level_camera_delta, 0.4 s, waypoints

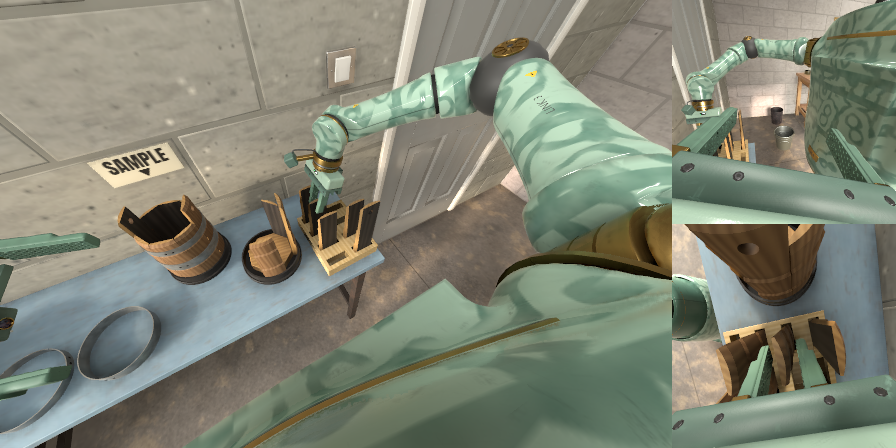R -53 460 409, -24 96 -14, -51 0 86, 30. L -254 210 66, 97 7 24, 23 19 -96, 110. Base. Head -30 53. Camera 628, 0 80 60, 100 0 0

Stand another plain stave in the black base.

R499489500500500500479 L500500500 B500500500
